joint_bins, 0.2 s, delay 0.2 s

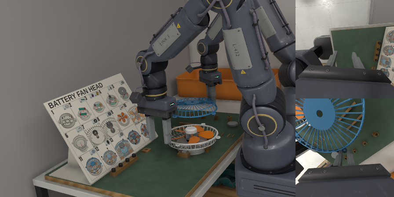R joints -33 33 -54 108 9 45 107, 425 -282 130, 0 0 -100, 79 -61 0, 14. L joints 14 5 13 122 -26 56 -84, 342 260 185, 0 0 -100, 99 -15 0, 47. Torso joints 519. Base. Camera -223 1109 590, 55 -79 -27, -83 -54 -11

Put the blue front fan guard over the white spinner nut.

108 133 138 134 129 125 134 1 128 128 128 128 128 128 128 109 128 128 128 128
